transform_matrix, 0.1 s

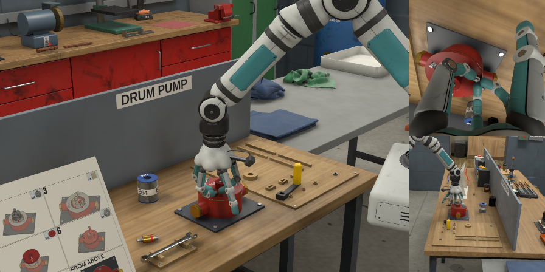R 579 81 916, 2 -8 -100, 83 56 -3, 14, tips 0 -15 134, 99 -32 140, 9 11 133, -8 12 133, -99 -32 140. Base. Camera -1 1384 1613, 40 -85 -35, -91 -42 -1
matrix: -0.562 0.827 0.020 0.579 0.824 0.561 -0.081 0.081 -0.078 -0.029 -0.997 0.916; gripper: 0.014; thumb: 0.000 -0.015 0.134; index: 0.099 -0.032 0.140; middle: 0.009 0.011 0.133; ring: -0.008 0.012 0.133; little: -0.099 -0.032 0.140
base: 0.000 0.000 0.000

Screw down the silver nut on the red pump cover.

matrix: -0.837 0.545 0.050 0.579 0.542 0.838 -0.068 0.080 -0.079 -0.030 -0.996 0.916; gripper: 0.013; thumb: 0.000 -0.014 0.134; index: 0.110 -0.035 0.132; middle: 0.010 0.011 0.133; ring: -0.008 0.013 0.133; little: -0.110 -0.036 0.131
